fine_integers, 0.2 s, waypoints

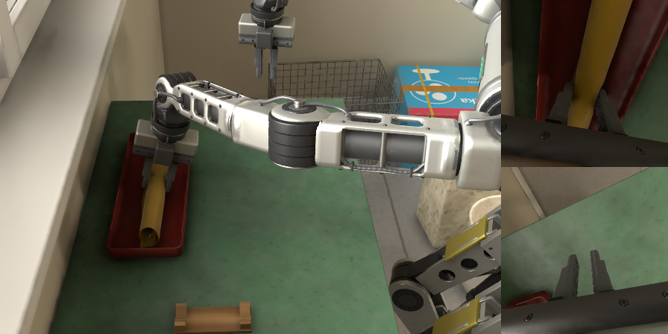R 534 -194 892, 0 0 -100, -99 -16 0, 18. L 645 137 812, 23 8 -97, -91 -33 -25, 31. Base. Camera 154 1038 1631, 25 -75 -61, -95 -32 0
53435,-19359,89204,-23922,20293,2,1794,64515,13699,81198,-23943,16842,-2134,3078,0,0,0

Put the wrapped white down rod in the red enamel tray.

53418,-19370,89212,-23920,20295,1,1794,63096,13222,80599,-23965,16860,-2128,2074,-15,-2,0
